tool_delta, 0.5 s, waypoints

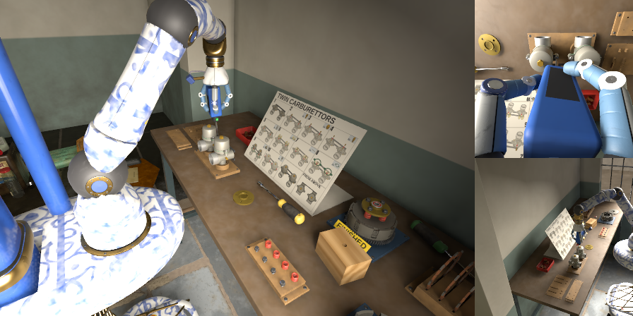R -69 328 874, 1 100 0, 2 0 100, 38, tips 0 -23 142, 35 3 144, -14 17 142. Base. Camera 1410, 1 52 85, 100 -2 0

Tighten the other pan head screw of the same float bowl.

R499500508500500500485t500522489i454491475m525477480 B500500500
